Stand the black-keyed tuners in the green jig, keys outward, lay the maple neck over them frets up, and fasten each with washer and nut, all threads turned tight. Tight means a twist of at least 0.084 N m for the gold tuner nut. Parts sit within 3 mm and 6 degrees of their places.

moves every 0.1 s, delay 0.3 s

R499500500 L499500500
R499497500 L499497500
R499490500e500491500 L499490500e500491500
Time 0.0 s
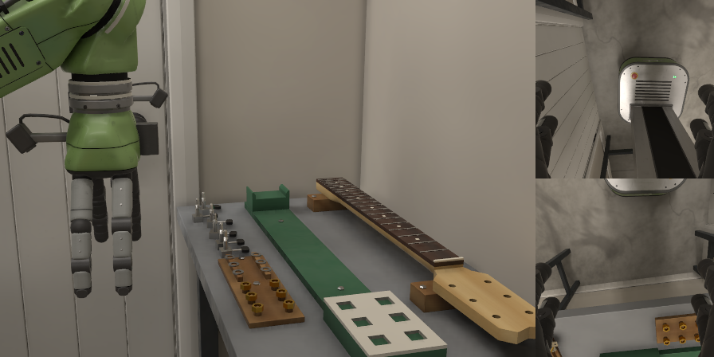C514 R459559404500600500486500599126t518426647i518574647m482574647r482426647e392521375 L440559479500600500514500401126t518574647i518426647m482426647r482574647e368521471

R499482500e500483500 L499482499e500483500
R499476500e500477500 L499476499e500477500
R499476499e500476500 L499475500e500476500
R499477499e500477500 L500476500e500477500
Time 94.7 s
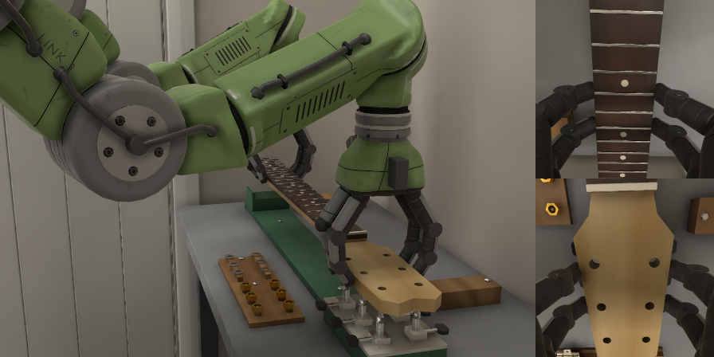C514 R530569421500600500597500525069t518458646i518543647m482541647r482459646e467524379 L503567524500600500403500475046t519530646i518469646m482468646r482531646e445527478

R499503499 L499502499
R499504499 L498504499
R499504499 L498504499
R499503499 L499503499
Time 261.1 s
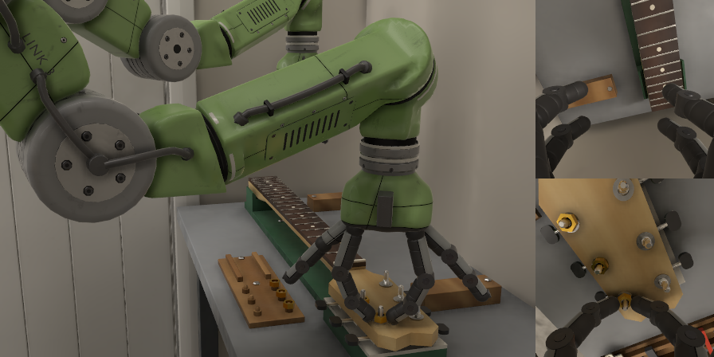C514 R530575409500600500597500476126t518396628i518603628m482513645r482487645e462526375 L514552541500600500400500503066t519541646i518459646m482459646r482541646e459511491

Rm500503499r500497499
Rm500503499r500497499
Rm500504500r500496500
R499499499m500503501r500497501
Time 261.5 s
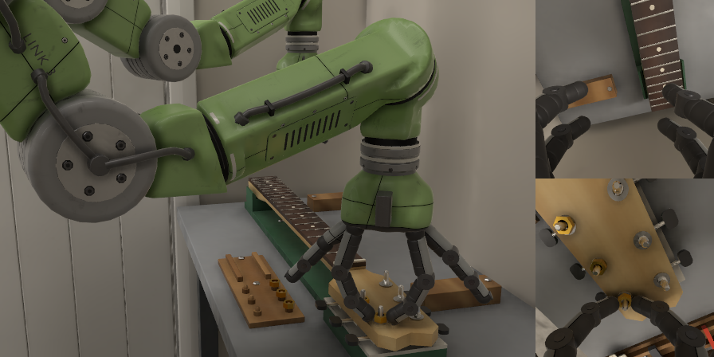C514 R530575409500600500597500474126t518396628i518603628m482514645r482486645e462526375 L514552541500600500400500503066t519541646i518459646m482459646r482541646e458511491

hold
Rm500501501r500500501
Rm500500501r500500501
Rm500499501
Rm500498501r500500501
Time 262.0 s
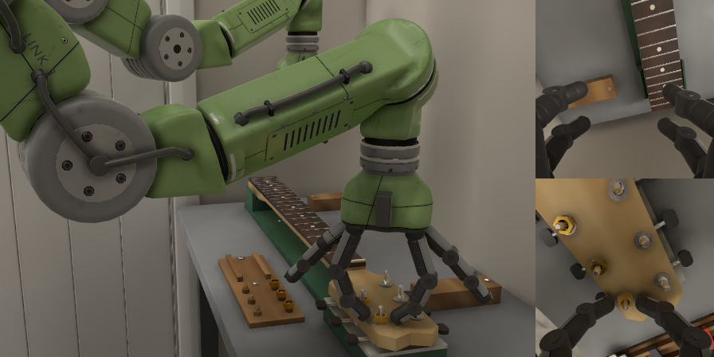C514 R530575409500600500597500474126t518397628i518603628m482518645r482482645e462526375 L514552541500600500400500503066t519541646i518459646m482459646r482541646e459511491

hold
Rm500499501r500501501
R499500499500498500500
R497499499500489500500m500501500
R496497499501477500500m500502499r500501499
R494497499501463500500
R492498498500452500500m500501500r500499500
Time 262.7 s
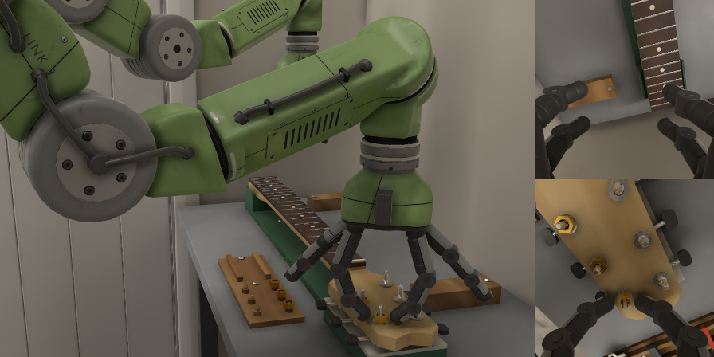C514 R530575409500600499597500476126t518396628i518603628m482517647r482482647e462526375 L514552541500600500400500503066t519541646i518459646m482459646r482541646e459511491

R492499497500448500500
R492500496500447500500
R493500494500447500500e493492496
R494500493500447500500
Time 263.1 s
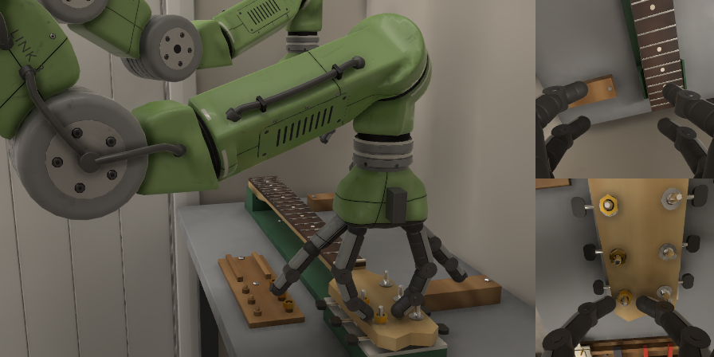C514 R528574408500600500596500528126t518396628i518603628m482518646r482483646e460525374 L514552541500600500400500503066t519541646i518459646m482459646r482541646e459511491

R496499492500447500500
R498499491500446500500
R499500492500447500500
R500500492500447500500
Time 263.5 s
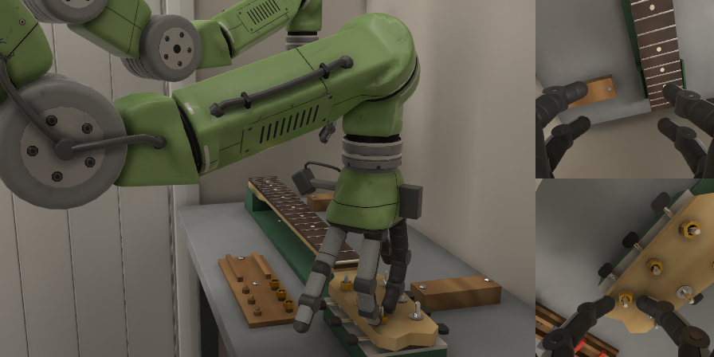C514 R525574406500600500546500589126t518396628i518603628m482518646r482482647e457523372 L514552541500600500400500503066t519541646i518459646m482459646r482541646e459511491

R502500492500446500500
R504500492500447500500
R505499494500447500500
R505499495500447500500
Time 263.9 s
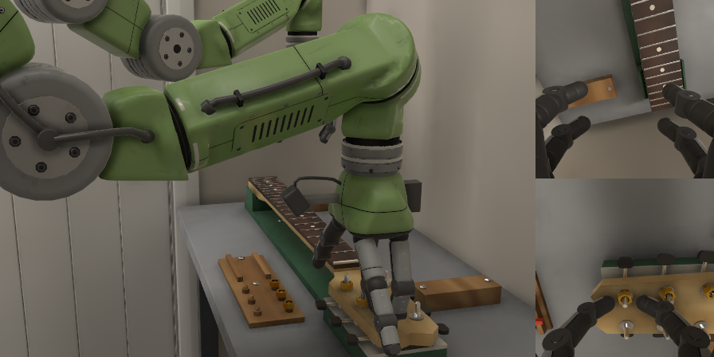C514 R525574403500600500466500594126t518396628i518603628m482518646r482482647e455521371 L514552541500600500400500503066t519541646i518459646m482459646r482541646e459511491

R506500496500447500500
R507500498500447499500e506490502
R507499500500447499500
R506499500500447500500
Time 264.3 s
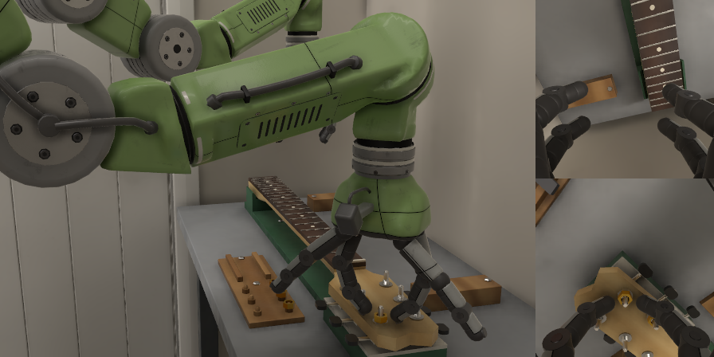C514 R527574401499600500408499540126t518396628i518603628m482518646r482482647e456518371 L514552541500600500400500503066t519541646i518459646m482459646r482541646e459511491

R506499502500447500500
R505500503500450500500
R503502502500469499500
R500503500
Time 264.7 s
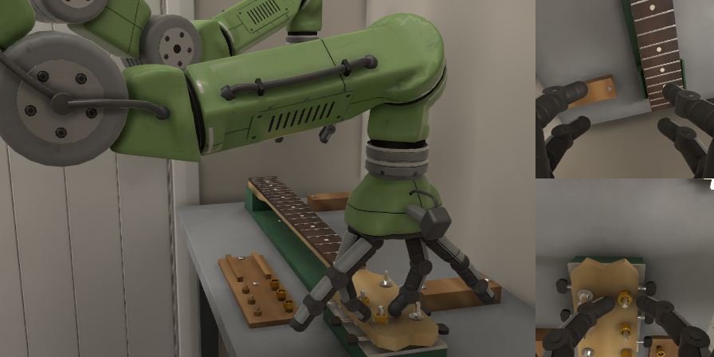C514 R531574400499600500408499461126t518396628i518603628m482518646r482482647e459514372 L514552541500600500400500503066t519541646i518459646m482459646r482541646e459511491

R499502499501499500500
hold
R499501499500500500500
Rm500499500
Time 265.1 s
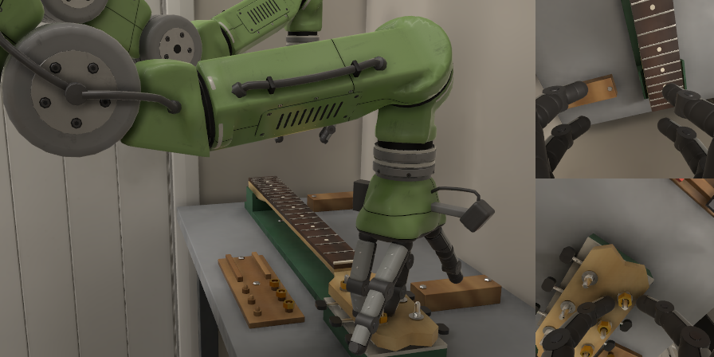C514 R533575402500600500436500423126t518396628i518603628m482518646r482482647e461513373 L514552541500600500400500503066t519541646i518459646m482459646r482541646e459511491

Rm500496501r500504501
Rm500492497r500508497
hold
hold
hold
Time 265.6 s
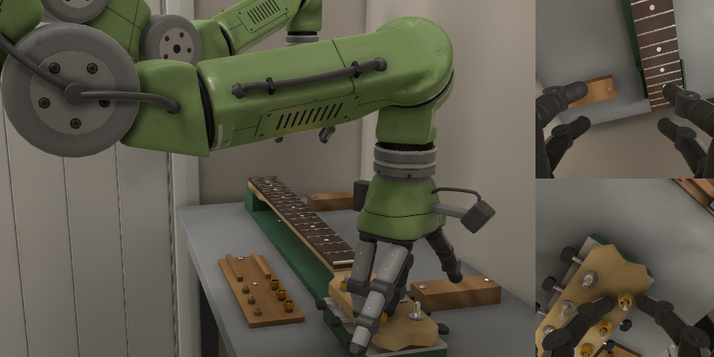C514 R533575402500600500437500423126t518396628i518603628m482518647r482483647e461513373 L514552541500600500400500503066t519541646i518459646m482459646r482541646e459511491

Rm500497499
hold
Rr500504499
Rr500505498
Rr500506498
hold
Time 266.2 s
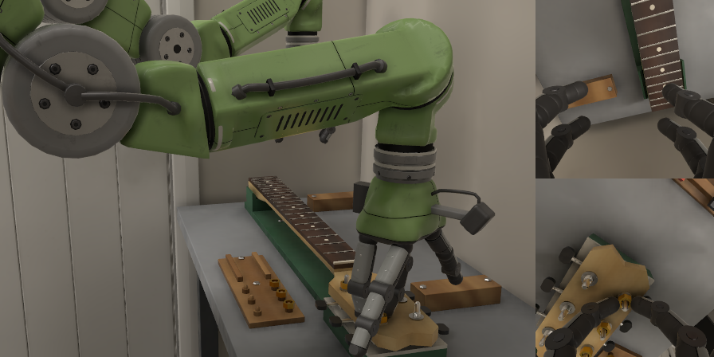C514 R532575402500600500436500423126t518396628i518603628m482513645r482487645e461513373 L514552541500600500400500503066t519541646i518459646m482459646r482541646e459511491

hold
R498499498500508500500
R497499497500518500500
R495500496500529500500
R494500496500538500500
R492499497500547500500
R491499497500553500500
